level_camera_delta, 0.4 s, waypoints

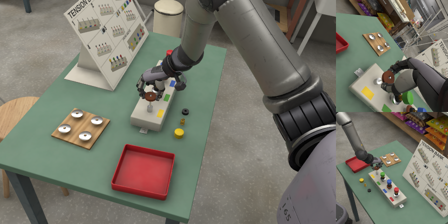R 6 620 692, 0 100 0, -97 0 25, 29, tips 13 18 104, 20 60 105, 5 60 105, -8 34 51. Base. Camera 724, 7 70 71, 100 -10 0

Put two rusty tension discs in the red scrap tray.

R504473464500489500485t500514497i499493498m500493498r500501497 B500500500
